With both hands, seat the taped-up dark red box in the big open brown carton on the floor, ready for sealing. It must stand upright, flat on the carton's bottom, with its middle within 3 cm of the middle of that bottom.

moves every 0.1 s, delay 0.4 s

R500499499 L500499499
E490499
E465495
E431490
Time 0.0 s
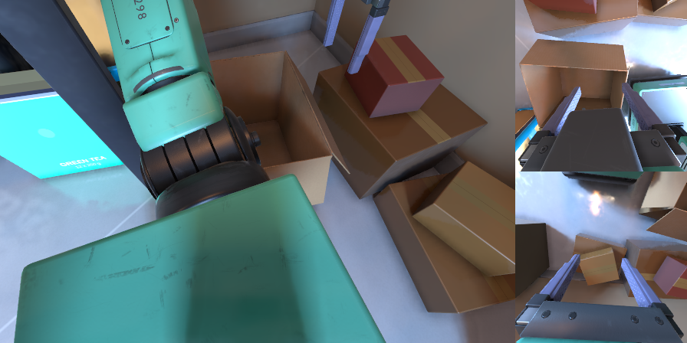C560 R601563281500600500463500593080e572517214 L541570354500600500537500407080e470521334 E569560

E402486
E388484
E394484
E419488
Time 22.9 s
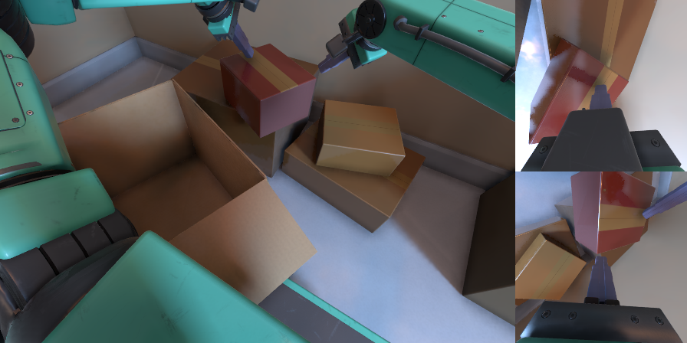C555 R537573371475577559461436566000e574532264 L497579397538583540517451586000e436520309 E532554

L491499504491488491500
R500500499499501501500 L491499504491489491500
R498503498497504505500 L491499504491489490500
R496506497495507510500 L491499505491489490500
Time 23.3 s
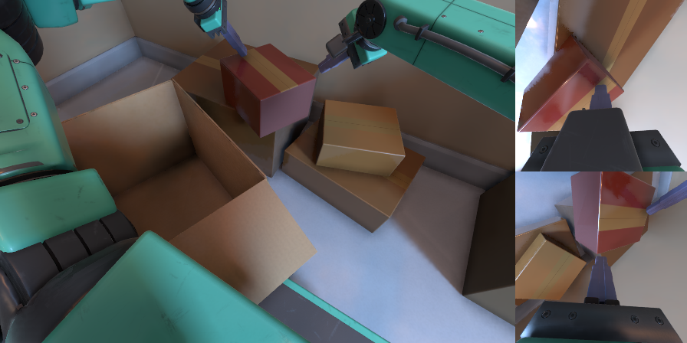C555 R537573371475577559461436566000e574532264 L493579399544583535495463593000e435523311 E532554

R495508496494509512500 L492499505491489491500
R495508496493509512500 L492499504491488491500
R495507497493509513500 L491498504491488491500
R495508497493509513500 L491498505491489491500
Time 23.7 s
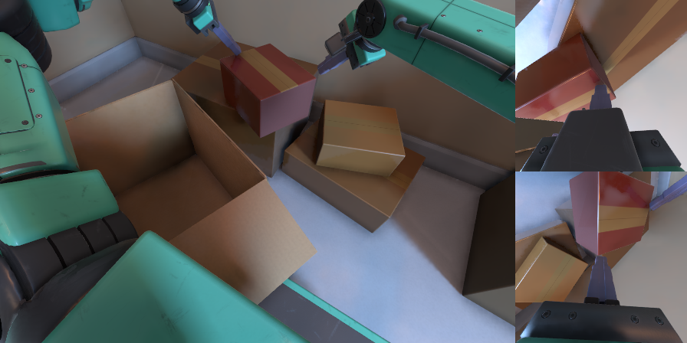C555 R537574371474577558467436570000e573532264 L489579402550581532474479594000e435526312 E532554

R496508496493509512500 L491499505491489491500
R495508497494509511500 L491499505491489491500
R496512499496506508500e499505502 L491498505491489491500
R497516501 L492501504491489491500
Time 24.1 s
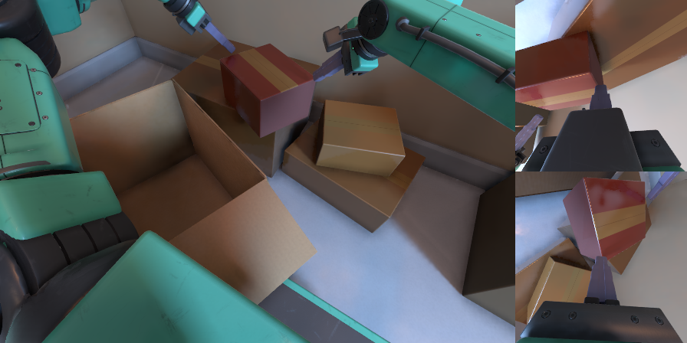C555 R535577369467577554489440579000e574535265 L485579404556578530456497590000e435528313 E532554

R498514502 L495512502495492494500
R498510501500500500500 L498523500498496498500
R499505500 L500521497499499499500
L502513495
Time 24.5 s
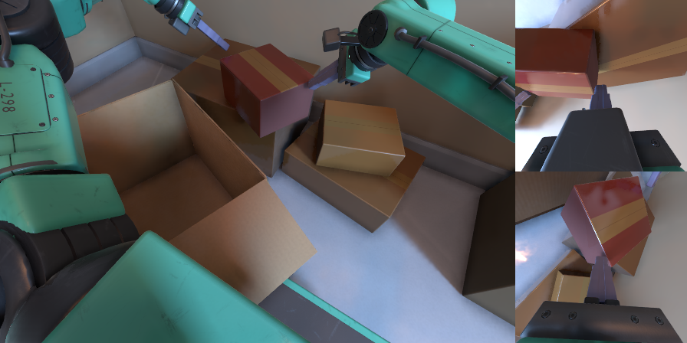C555 R533583369462577552506446584000e574537265 L481579407561573529443516580000e437530315 E532554

L502506496
hold
hold
hold
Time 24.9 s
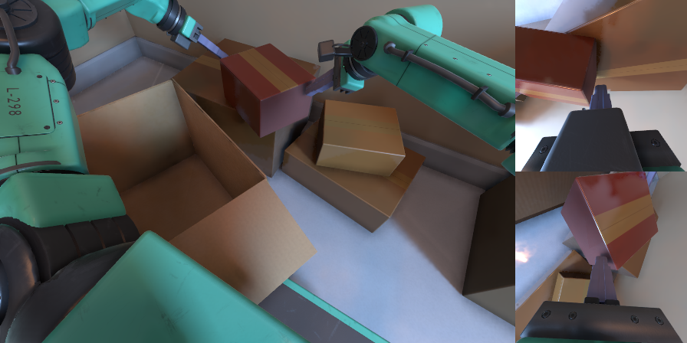C555 R532587370461577551506447584000e573539266 L480587406563572529439522576000e435534315 E532554

R499499500 L502496497
R497499502 L507491493
R494499503 L508491491
R493500503 L507495493
R492500502 L507498495
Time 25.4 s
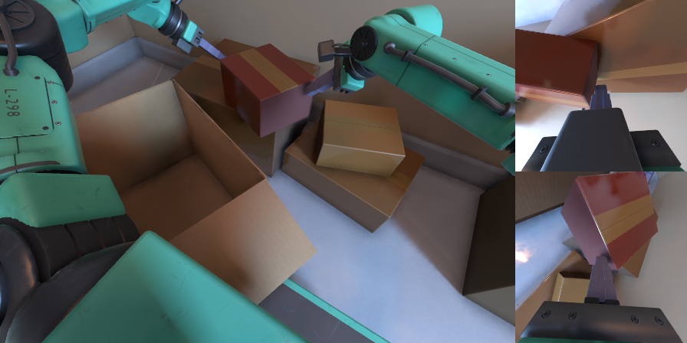C555 R532587370462577551506447584000e573539266 L481588406563572530439522576000e435534315 E532554

R492499502 L508498495
R491499502 L508498495
R491499502 L508498495
R490499502 L509498495
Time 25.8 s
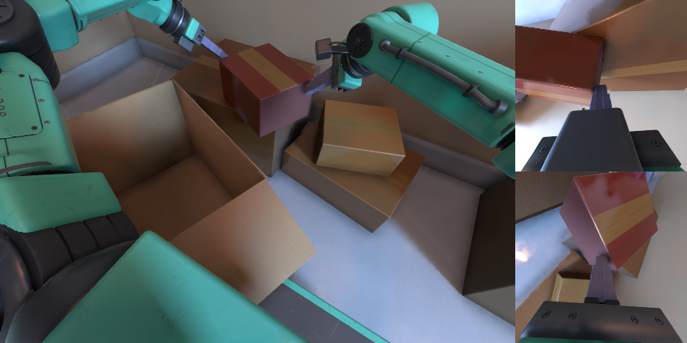C555 R531587371462577551506447584000e571540267 L483586404562572530439521576000e432532313 E532554

R490499502 L509498494
R489499502 L510498494
R489499502
R489497502 L510496494
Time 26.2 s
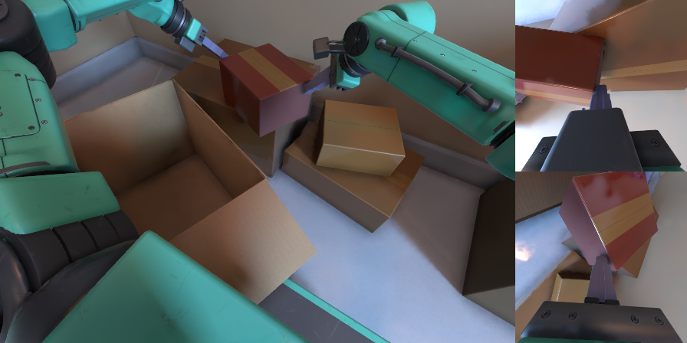C555 R531587371463578551506447585000e570540268 L483586403561573531438520576000e432532313 E532554

R489494502 L511492494
R488488502 L511486494
R488480501 L511479494
R487479501 L511479494
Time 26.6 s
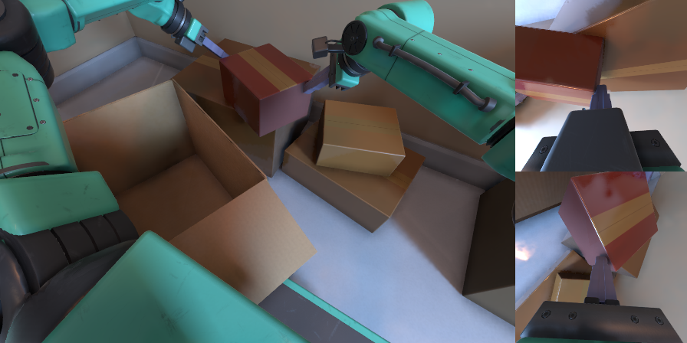C555 R531587372464578551506447585000e569540268 L483586403561573531438520576000e431532312 E532554

R487483502 L511483494
R487489501 L511488494
L511492494
hold
